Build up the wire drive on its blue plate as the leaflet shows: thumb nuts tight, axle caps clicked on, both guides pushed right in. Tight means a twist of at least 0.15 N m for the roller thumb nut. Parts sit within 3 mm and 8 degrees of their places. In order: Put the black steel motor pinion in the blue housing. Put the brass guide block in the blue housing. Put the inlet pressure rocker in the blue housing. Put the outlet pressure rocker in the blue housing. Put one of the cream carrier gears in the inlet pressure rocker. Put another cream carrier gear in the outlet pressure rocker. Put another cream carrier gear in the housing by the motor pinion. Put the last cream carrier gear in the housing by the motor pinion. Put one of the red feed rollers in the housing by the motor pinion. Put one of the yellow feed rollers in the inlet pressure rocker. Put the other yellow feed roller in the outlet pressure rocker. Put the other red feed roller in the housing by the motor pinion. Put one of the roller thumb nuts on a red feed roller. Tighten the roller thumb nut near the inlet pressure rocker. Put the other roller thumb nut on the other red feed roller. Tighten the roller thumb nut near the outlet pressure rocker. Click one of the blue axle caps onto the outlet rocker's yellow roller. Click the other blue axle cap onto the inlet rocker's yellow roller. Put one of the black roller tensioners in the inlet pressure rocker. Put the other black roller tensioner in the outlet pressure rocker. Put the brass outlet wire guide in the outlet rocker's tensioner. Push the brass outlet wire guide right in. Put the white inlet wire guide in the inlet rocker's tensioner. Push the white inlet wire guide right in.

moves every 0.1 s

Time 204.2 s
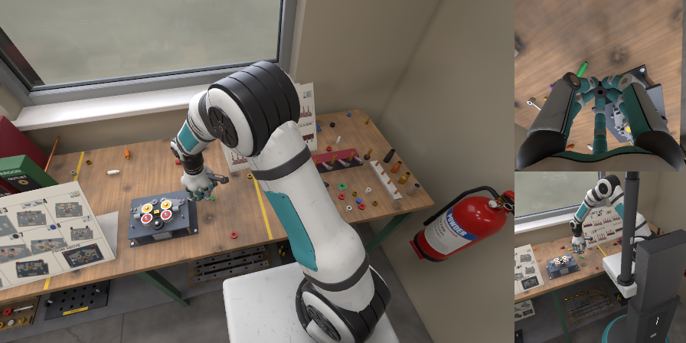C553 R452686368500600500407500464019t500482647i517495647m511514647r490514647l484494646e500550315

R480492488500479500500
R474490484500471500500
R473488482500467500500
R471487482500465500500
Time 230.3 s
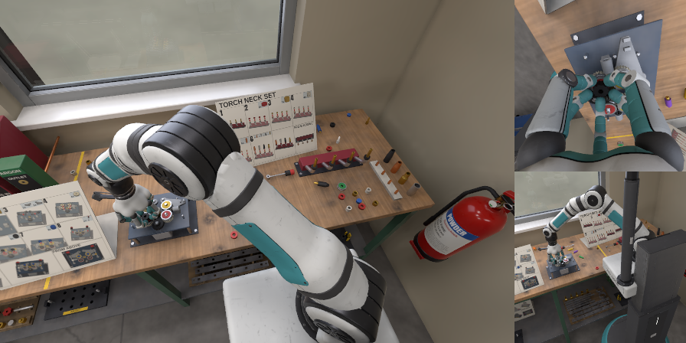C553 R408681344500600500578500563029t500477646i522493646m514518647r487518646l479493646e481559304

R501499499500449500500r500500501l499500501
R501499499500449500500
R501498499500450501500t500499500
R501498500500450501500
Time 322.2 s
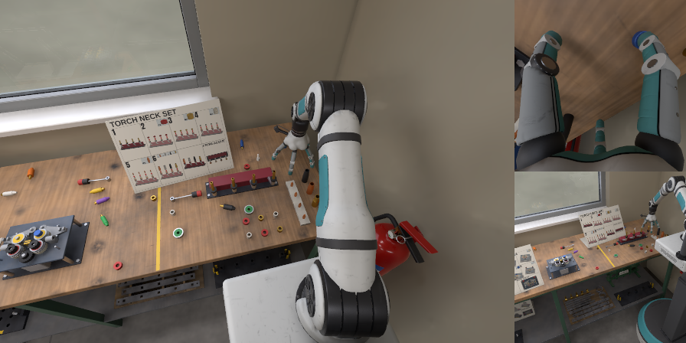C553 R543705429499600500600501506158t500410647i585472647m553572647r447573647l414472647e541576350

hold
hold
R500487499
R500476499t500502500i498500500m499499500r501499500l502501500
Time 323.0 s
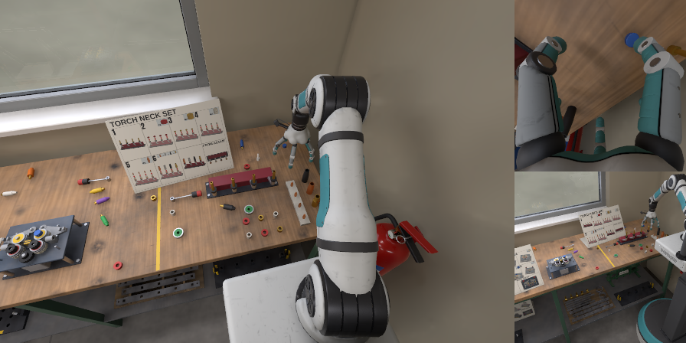C553 R542698430499600500600501505150t500417647i579474647m548567647r451567647l421474647e541573349

R499493504500502500500t500507499i491503499m494492499r506492499l510503499
R499494504500502500500t500506500i491503500m494492500r506492500l510503500
R498494504500502500500t500506500i491503500m494492500r506491500l510503500
R498494505500502500500t500507500i490504500m494491500r507491500l510503500
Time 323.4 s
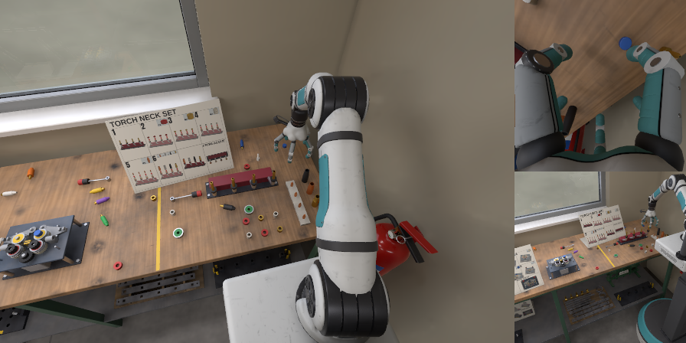C553 R541695432500600500600500501123t500428647i566478647m540555647r460555646l435479647e540573349

R499494505500502500500t500507500i489504500m494491500r507491500l511504500
R499495504500502500500t500508500i489504500m494491500r507491500l511504500
R498495504500503500500t500508500i489503500m493491500r507491500l511504500
R498495505t500509500i489503500m493490500r507490500l511503500
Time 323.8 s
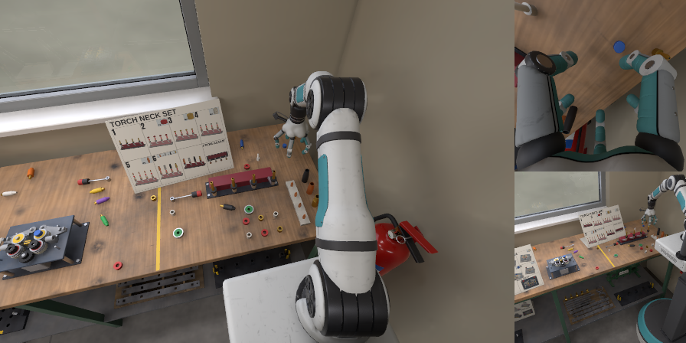C553 R540693434500600500600500498102t500436647i554483647m533546647r467546646l447483646e540574349

R498497506500502500500t500509500i489503500m493490500r507490500l511503500
R497498507500503500500t500509500i489504500m493490500r507490500l511504500
R497499507500503500500t500509500i489504500m493491500r507491500l511504500
R497499507501502500500t500510500i489504500m493491500r507491500l511504500
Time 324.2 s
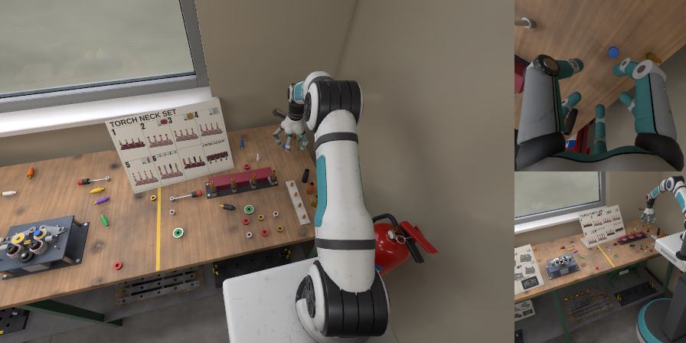C553 R539692437500600500600500494075t500448647i541487647m525534647r475534646l460487647e539577350

R497499507501502500500t500511500i489504500m493491500r507491500l511504500
R497498507500503500500t500511500i489504500m493490500r507490500l511504500
R497499507500503500500t500511500i489504500m493490500r507491500l511503500
R498499507500503500500t500511500i494502500m497495500r503496500l505501500
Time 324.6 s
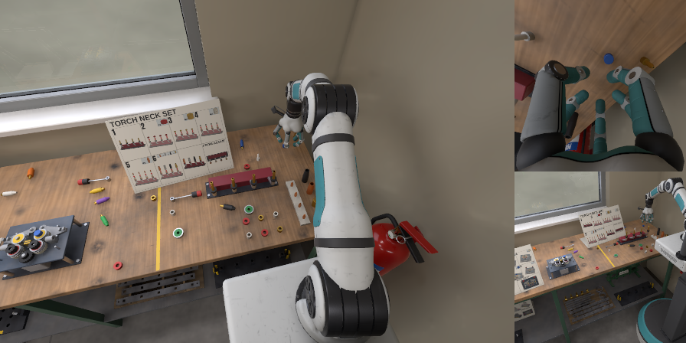C553 R538692441500600500599500490045t500463647i527492647m516522647r484522647l474492647e539580352

R498498507500503500500t500511500i495501499m497496499r502496500l505501500
R497499507t500511500r501498500
R498500506500502500500t500503498i493502497m496494497r504494497l507502497
R499500504t500509495i483505492m490486492r510486492l516505492
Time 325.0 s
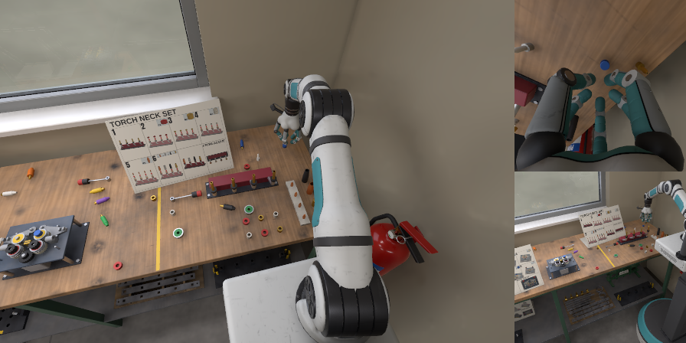C553 R536692445500600500599500486030t500475646i521493646m513518646r487518646l479493646e538584353

R499501503501502500500t500502500i500500501m500501500r500501500l499500500
R499501503t500504499i497501498m498497498r502497498l504501498
R499501503500501500500t500509496i491503494m494492494r506492494l510503494
R499501502500501500500t500498502i506498503m504505503r497505503l494498503
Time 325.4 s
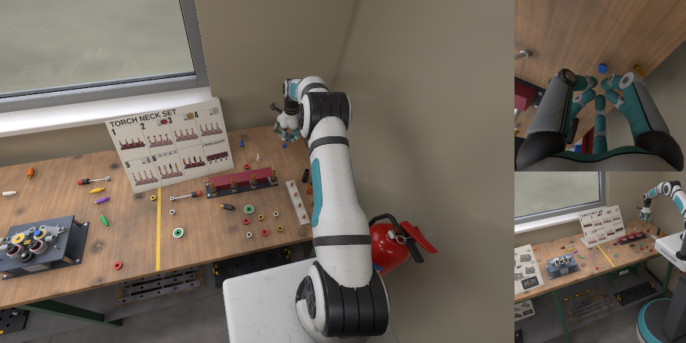C553 R536693447500600500599500484014t500481643i513496642m508511642r492511642l488496642e538586354

R499501502500502500500t500496502i505499503m503504503r497504503l495499503
R499501502t500494504i510497505m506508505r494508505l489497505
R499501502500501500500
R499501502
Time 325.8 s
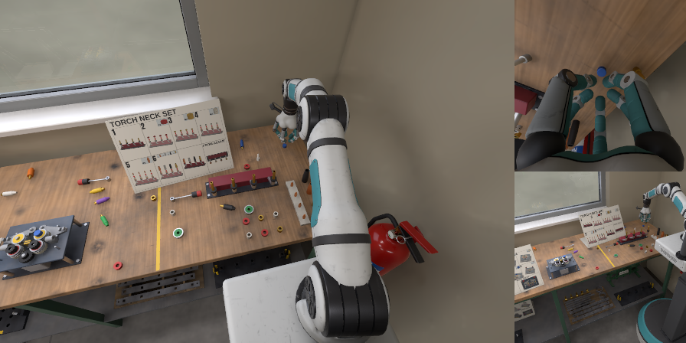C553 R535694448500600500598500482027t500477646i520493646m512517646r488517646l480493646e537588355

R499501502500501500500m501502501
R500501502500502500500
R500500501
hold
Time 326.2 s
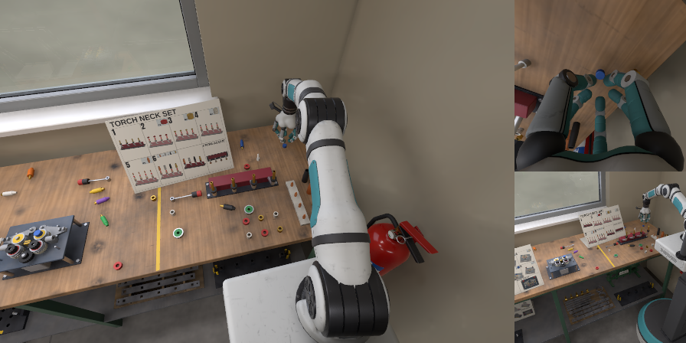C553 R535695449500600500598500480029t500477647i521493646m513518647r487518646l479493646e537590356

hold
R500507499501505501500
R500516500501511501500
R500521500500513500500
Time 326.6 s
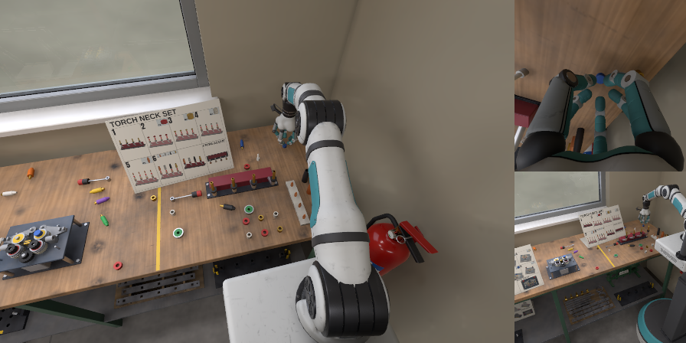C553 R535700449500600500595500470029t500477647i521493646m513518647r487518647l479493646e537592356

R499521500500513500500
R499518499500508500500
R500513499
R501507499
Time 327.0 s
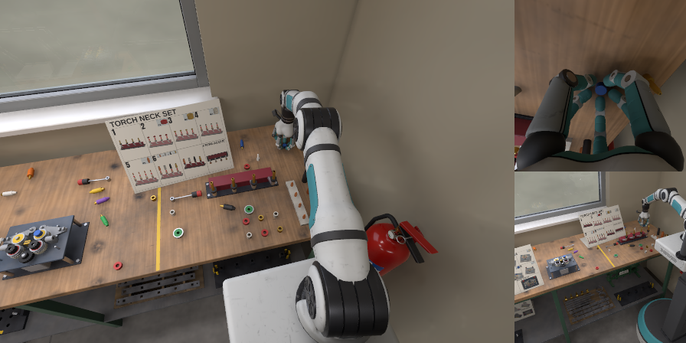C553 R534707449500600500592500461029t500477647i521493646m513518647r487518647l479493646e537599358

R501501499501500500500
hold
Rt500502500i499501500m499498500r501499500l501501500
Rt500505500i496502500m497496500r503496500l504502500
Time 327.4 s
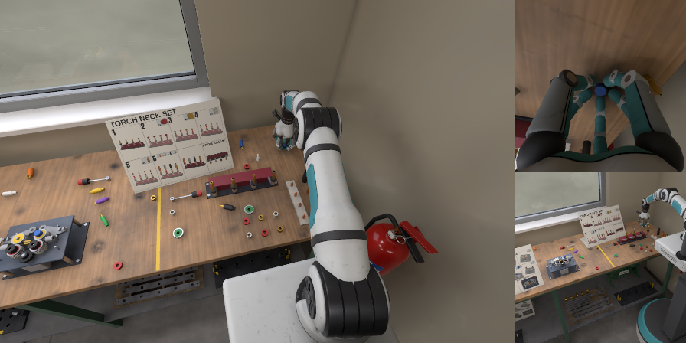C553 R534707449500600500592500461028t500477647i521493646m513518647r487518647l479493646e537598358

Rt500505500m497495500
Rt500505500i495501500m497495500r503496500l504501500
Rt500505500i495501500m497495500r503496500l505501500
Rt500505500i495501500m496495500r503496500
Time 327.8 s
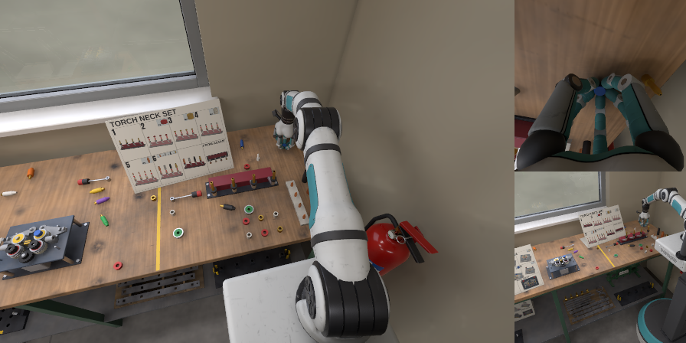C553 R534707449500600500592500461017t500483647i516495647m510513647r490514647l483495647e537598358

R500499499t500500499i499500499m499499499r500500499l505502500
Rt500504498i496502498m496495497r503496497l504501498
Rt500508496i491503495m494491494r506492495l508503495
Rt500510495i488504493m492489492r507490493l510503493
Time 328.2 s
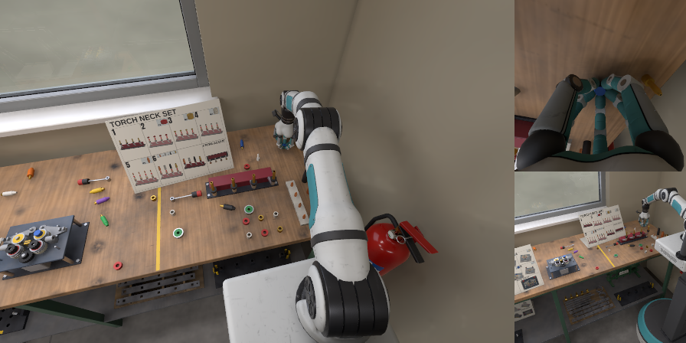C553 R534707449500600500592500461015t500484647i515495647m509512647r491513647l485495647e537598358

Ri489503494r507490494
Rm493490493
Rl509504495
hold
hold
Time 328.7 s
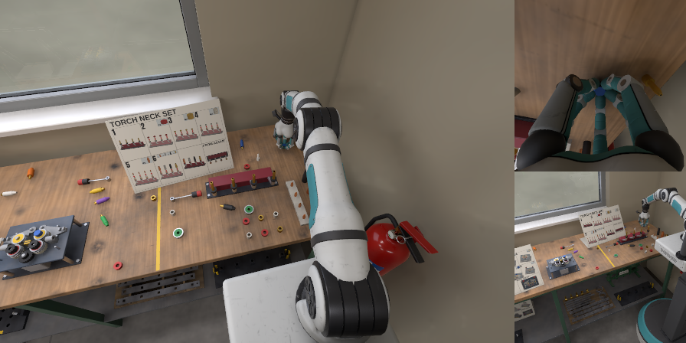C553 R534707449500600500592500461014t500484647i515496646m509512647r491513646l485495646e537598358

hold
R501487499
R500474498
R496465494
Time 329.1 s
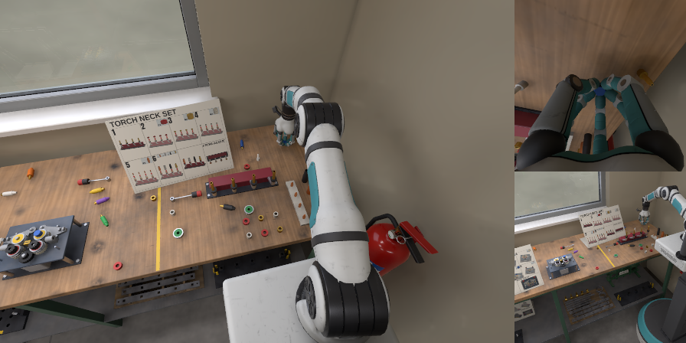C553 R534702449500600501592500461014t500484647i515496646m509512647r491513647l485495646e537594357

R490464487500499500500
R480471476500497500500
R472482466499496500500
R469490462499496500500
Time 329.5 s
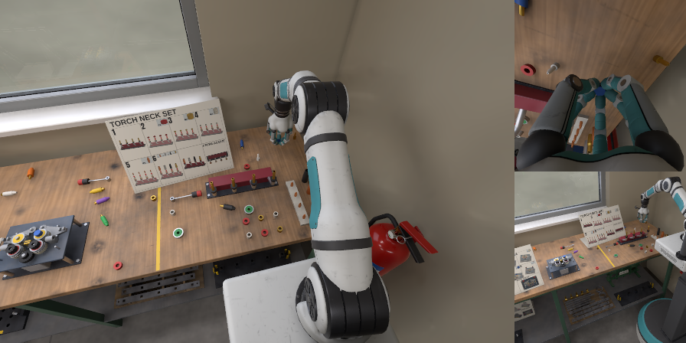C553 R526690440500600501593500464014t500484647i515496646m509512647r491513647l485495646e533577351

R468493462500496500500
R468494462500496500500
R469495462499496500500i489501495l509505495
R469495461499497500500
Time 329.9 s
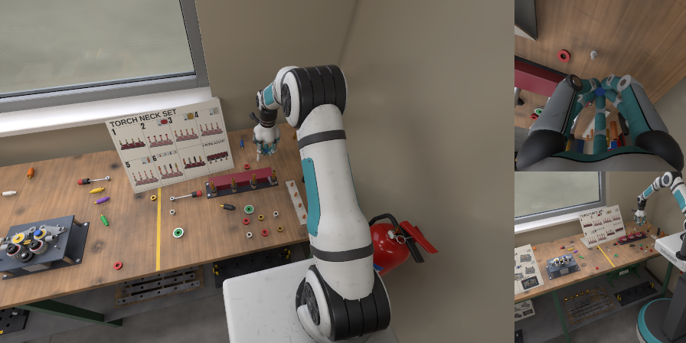C553 R511688423500600501595500470014t500484647i515495646m509512647r491513647l485495646e526564342

R469495462499497500500
R472496466499496501500
R477497472500497501500
R487498483
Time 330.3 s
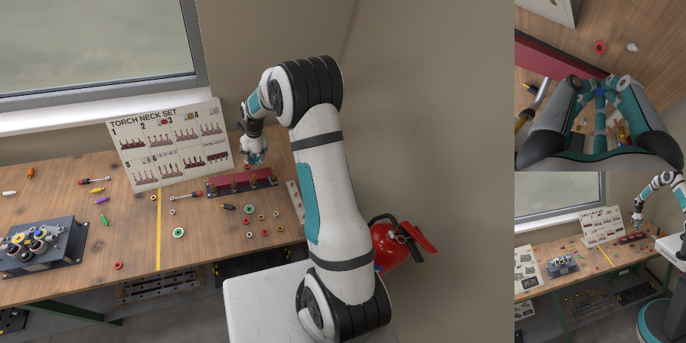C553 R499686409500600501597500474014t500484647i515495647m509512647r491513647l485495646e521557334

hold
R502499499499500500500
hold
R501499499i490503494m494490494r505490494l510503494
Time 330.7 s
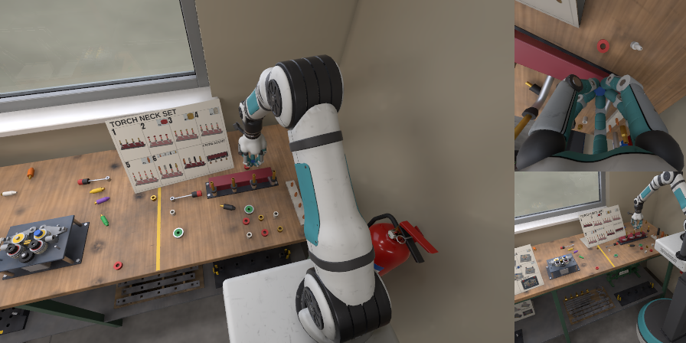C553 R498686407500600500597500475014t500484647i515495647m509512647r491513647l485495646e520556334

hold
B500503500
B500509500
B499516500
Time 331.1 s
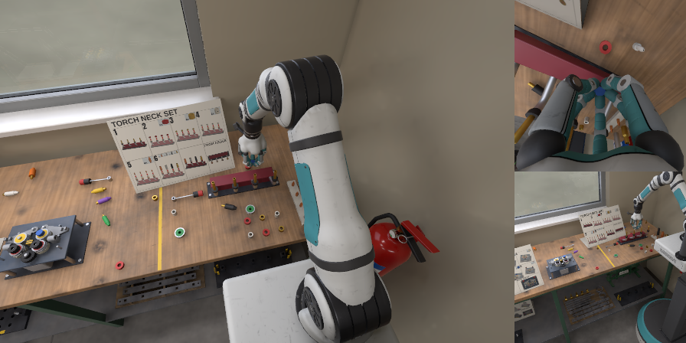C553 R497687407500600500597500475014t500484647i515495646m509512647r491512646l485495646e520556334

B499522500
B499527500
B499533500
B499538500
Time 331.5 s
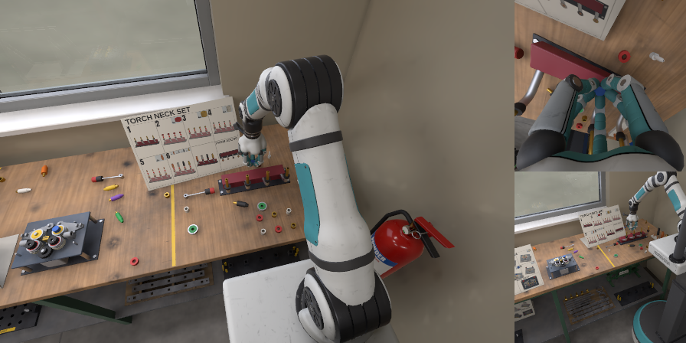C553 R497687407500600500597500475014t500484647i515495646m509512647r491512646l485495646e520556334

B499543500
B499548500
B498552500
Ri489502494r506491495l509505495 B498556501
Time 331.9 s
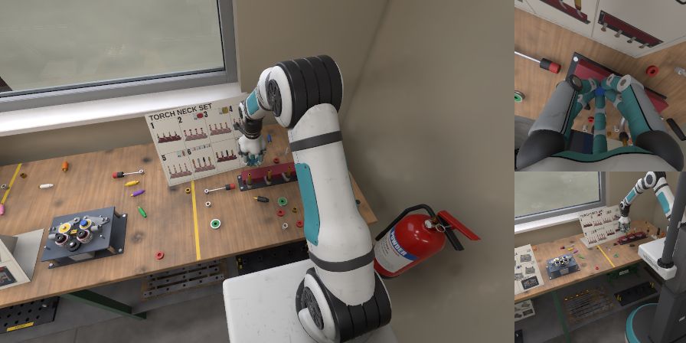C553 R497687407500600500597500475014t500484647i515495646m509512647r491512646l485495646e523556335

B498559501
B498561500
B498563500
B498565500
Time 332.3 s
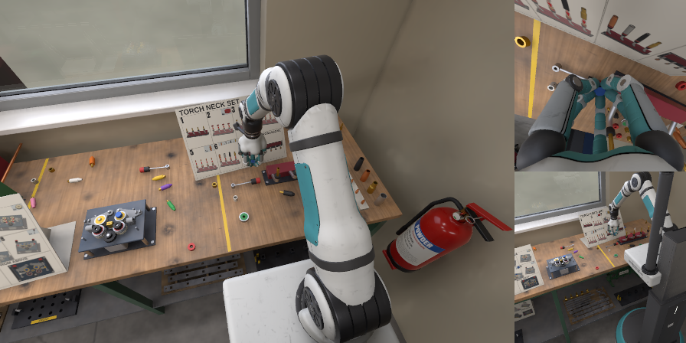C553 R497686407500600500597500475015t500485647i515495646m509512647r491513647l485495646e520556334

B498566500
B498566500
B498566501
B498565501
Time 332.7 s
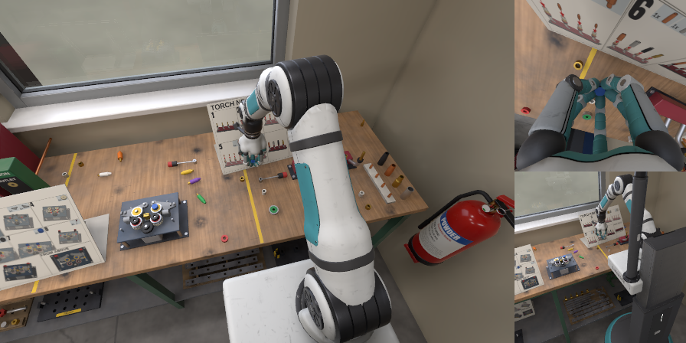C553 R498686407500600500597500475015t500485647i515495646m509512647r491513647l485495646e520556334

Ri490502495r507491494l510503495 B498564500
B498561500
B498558500
B499555500
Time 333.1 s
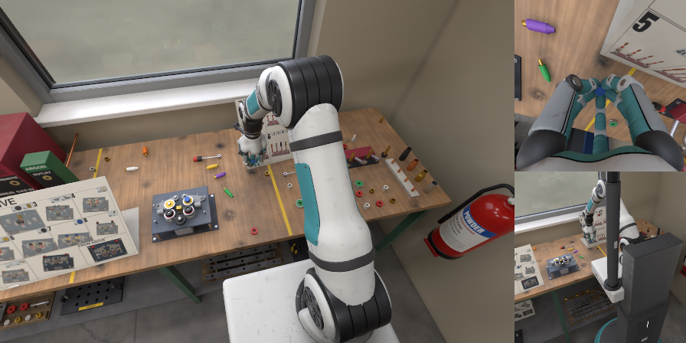C553 R498686407500600500597500475014t500484647i515495646m509512647r491513647l485495646e521556334

B499552500
B499548501
B498543501
B498538500
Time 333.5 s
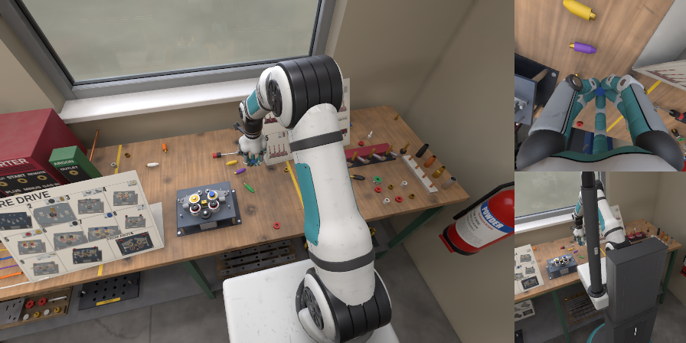C553 R498686407500600500597500475014t500484647i515495646m509512647r491513647l485495646e523556335

Rm493491494r505490494 B499533500
B500527500
B500521500
B499515500
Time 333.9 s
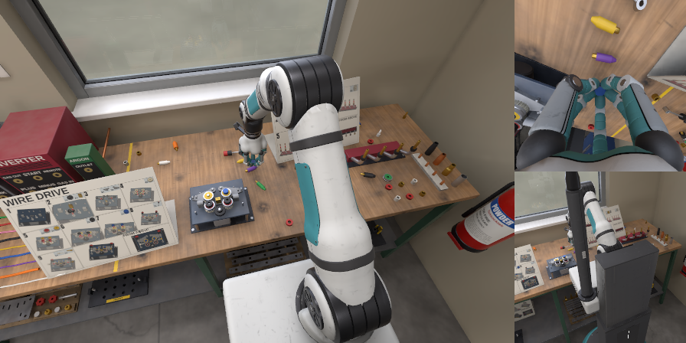C553 R498687407500600500597500475014t500484647i515495646m509512647r491512647l485495646e522556334

B499509500
hold
hold
R493494491
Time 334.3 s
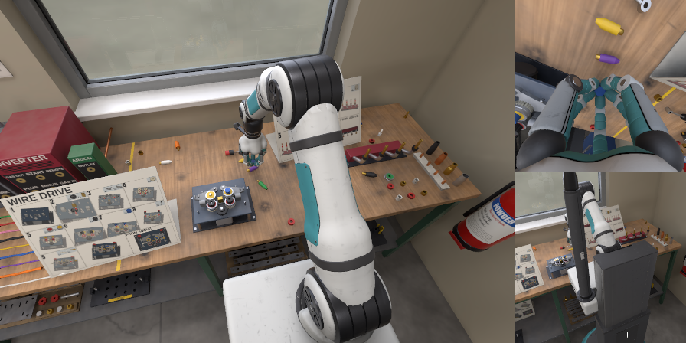C553 R498686407500600500597500475014t500484647i515495646m509512647r491512647l485495646e521556334

R482489480500499500500
R473484471500498500500
R469481465500497500500
R468480463500497500500
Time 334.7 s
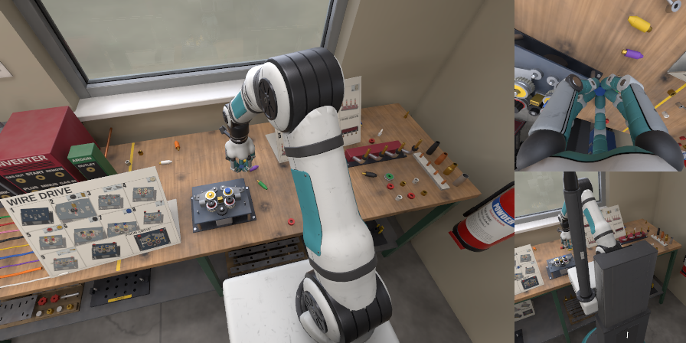C553 R485679394500600500598500478014t500484647i515495646m509512647r491512647l485495646e517550325

R467481463500497500500
R467481463499497501500
R467482462499498501500m494490494l509505494
R467485463499498500500
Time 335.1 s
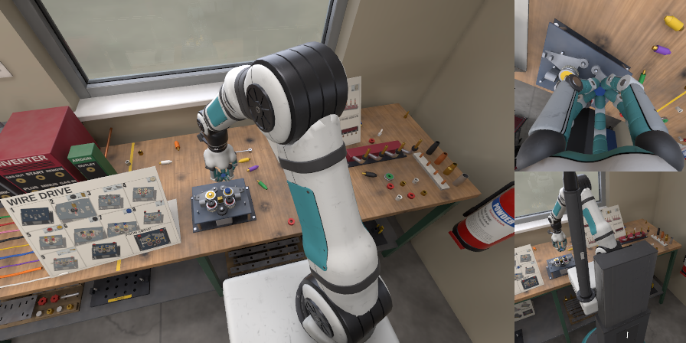C553 R469671378500600500598500482014t500484647i515495646m509512647r491512647l485495646e513543314

R468489465500498500500
R475498472500498501500
R484505482499498501500
R494505491
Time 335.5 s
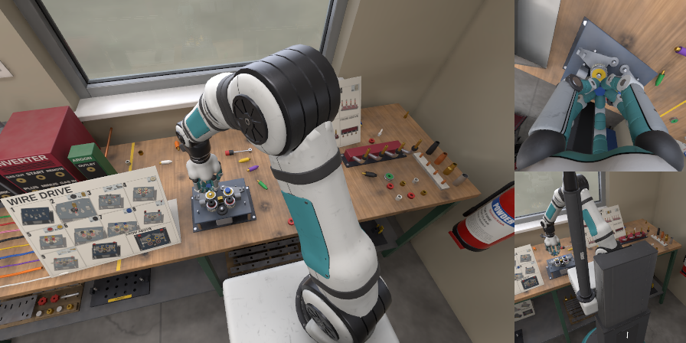C553 R459672368500600500599500485014t500484647i515495646m509512647r491512647l485495646e509541309

R499501497
hold
hold
R502507500
R502514500
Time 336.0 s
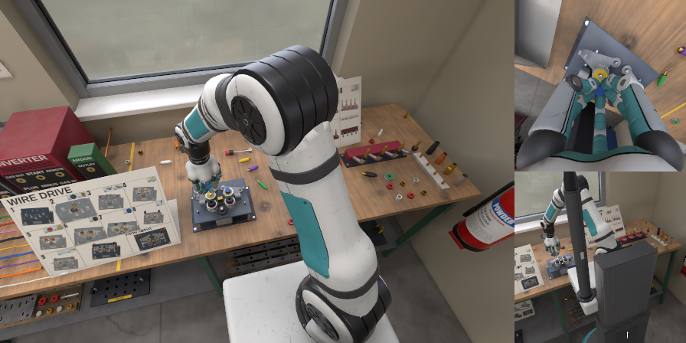C553 R459673367500600500599500485014t500484647i515495646m509512647r491512647l485495646e508542309

R502516500
R501513500501500500500i489502494r506491494l509503495
R501507499
hold
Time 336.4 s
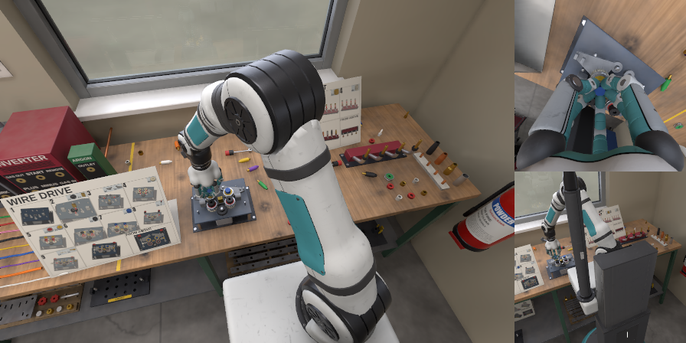C553 R459679367500600500599500485014t500484647i515495646m509512647r491512646l485495646e506544312

R502499499
hold
hold
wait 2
R501500500
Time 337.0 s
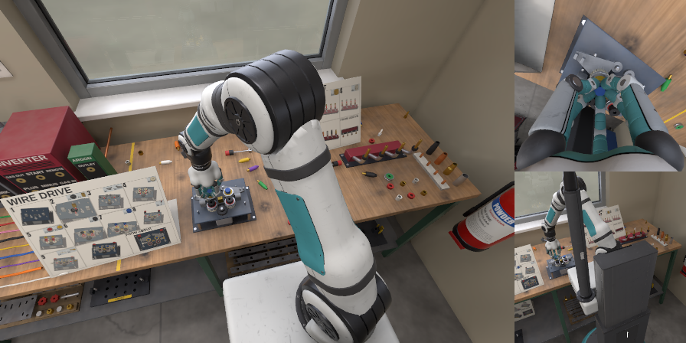C553 R460679367500600500599500485014t500484647i515495646m509512647r491512646l485495646e506544312

hold
R501500500
R500501499
R501502499
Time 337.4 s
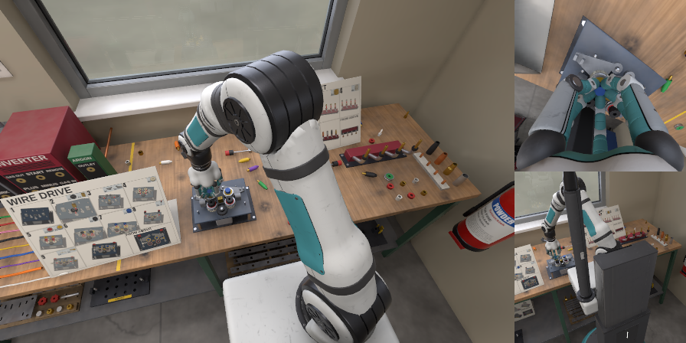C553 R459680368500600500599500485014t500484647i515495646m509512647r491512646l485495646e506545312

R501503499
R501503499
R501503499
R501503500
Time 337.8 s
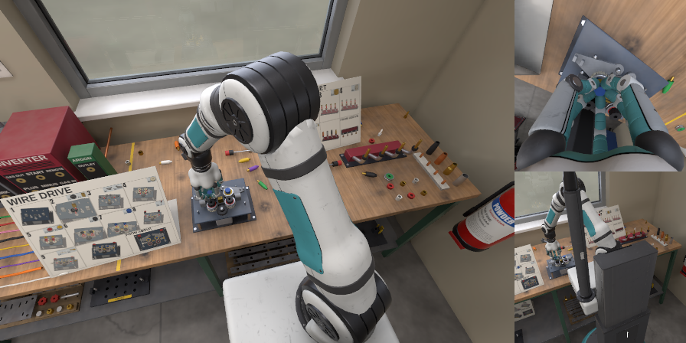C553 R459681368500600500599500485014t500484647i515495646m509512647r491512646l485495646e505546313

R501504500
R501505499
R502505499
Rt500510495i489503494m493491494r505491496l508504496
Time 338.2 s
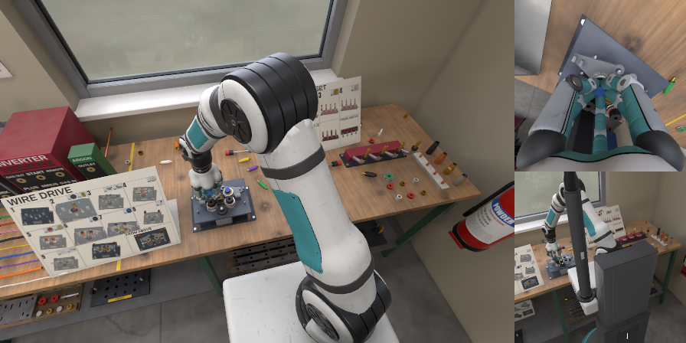C553 R459682368500600500599500485014t500484647i515495646m509512647r491513646l485495646e505546314

R501503500t500505497i494501497m497495497r503496498l504502498
Rt500499500i500500501m500499500r500499500l501500500
Ri501499500m501500500r500500499l500500499
Rt500499500i501499500m501500500r500500499l500500499
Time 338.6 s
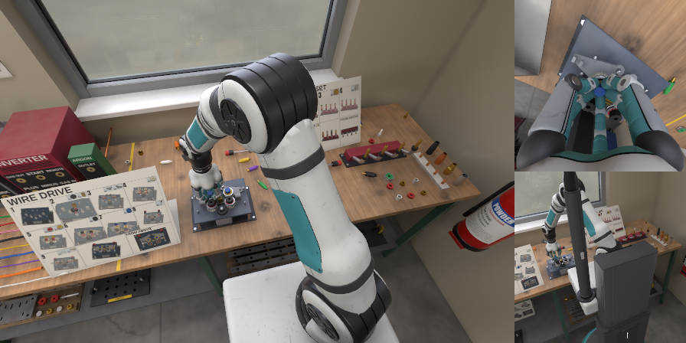C553 R459683368500600500599500485017t500483647i515495647m509513647r490514647l484495646e505546314

Rt500499500i501499499m501501500r500500499l500500499
Rt500498500i502499500m502501500r500501500l499500500
Rt500495500i504499500m504504500r498503499l496499500
Rt500495500l496498500
Rt500497500m504505501r498504500l498499500
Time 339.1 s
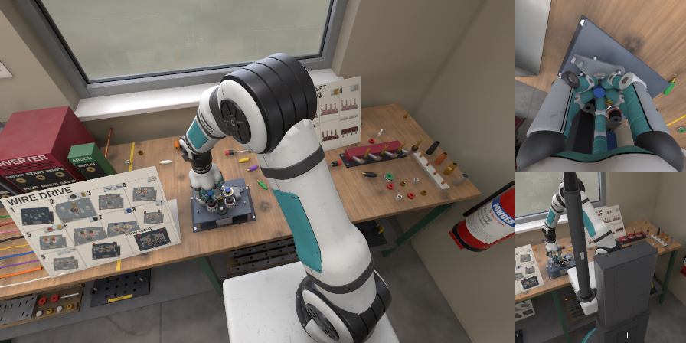C553 R459683368500600500599500485022t500479647i517494645m510514645r489516645l481494645e505546314

Rt500500501i504499501m504504501r499502500
Rt500501500m504504502r500500501
Ri502499501
Ri500500501m500500501
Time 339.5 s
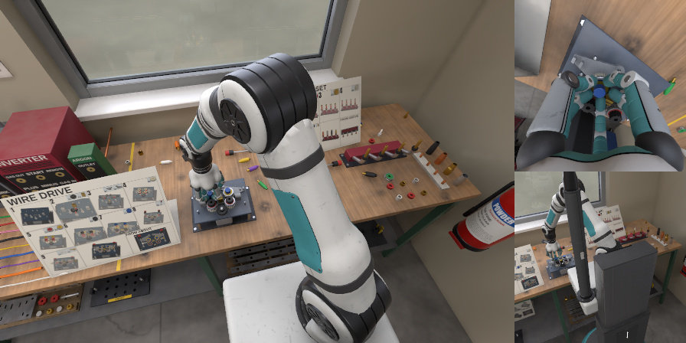C553 R459683368500600500599500485027t500479647i521493647m514518647r489517646l481493645e505546314

Ri499500500m498498500
hold
R501493500
R501481500
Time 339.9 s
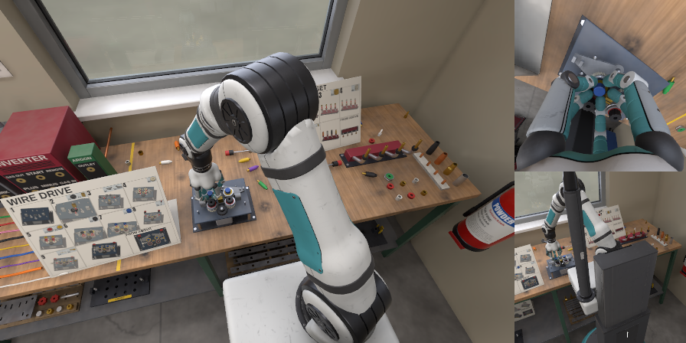C553 R459681368500600500599500485025t500479647i520493647m512516647r488517646l480493646e505546313

R503475509500499501500t500496500i503499500m502504500r498503501l496499501
R506480527500497500500t500492500i507498500m504506500r495506500l492498501
R508492543500495500500t500490500i510497500m506509500r493509500l489497501
R508504550500494500500t500491500i510497500m506508500r494508500l490497500
